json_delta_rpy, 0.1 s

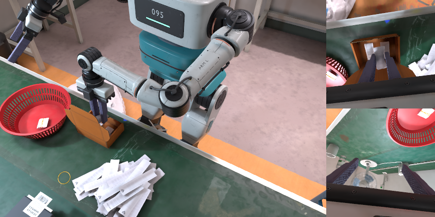R 457 -439 273, 57 -43 -70, 59 81 -1, 128. L 410 -77 85, 9 2 -100, -13 99 1, 26. Base. Camera 797 526 881, -53 -41 -74, -61 79 -1

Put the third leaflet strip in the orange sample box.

{"left": {"position": {"x": 2.2, "y": -11.1, "z": 0.0}}}
